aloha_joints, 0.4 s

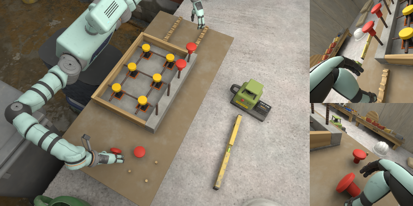R joints 94 115 -77 92 158 -62 -5, 561 -455 244, -11 34 -93, 97 26 -2, 68, tips 13 -1 104, 18 79 105, 3 79 105. L joints 125 104 -76 100 138 -82 15, 587 345 363, 0 0 -100, -82 57 0, 54, tips 13 -6 104, 17 -73 105, 4 -73 105. Torso joints 32. Base. Camera 843 -592 1217, -22 41 -88, 88 48 0
[2.184, 1.823, -1.333, 1.747, 2.411, -1.426, 0.259, 0.67, 0.013, -0.006, 0.104, 0.017, -0.073, 0.105, 0.004, -0.073, 0.105, 1.648, 2.010, -1.346, 1.607, 2.751, -1.078, -0.089, 0.84, 0.013, -0.001, 0.104, 0.018, 0.079, 0.105, 0.003, 0.079, 0.105, 0.032, 0.000, 0.000, 0.000]

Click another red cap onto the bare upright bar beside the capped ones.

[2.184, 1.823, -1.332, 1.747, 2.411, -1.426, 0.259, 0.67, 0.013, -0.006, 0.104, 0.017, -0.072, 0.105, 0.004, -0.073, 0.105, 1.661, 2.025, -1.239, 1.735, 2.405, -1.028, 0.103, 0.84, 0.013, -0.001, 0.104, 0.018, 0.079, 0.105, 0.003, 0.079, 0.105, 0.032, 0.000, 0.000, 0.000]
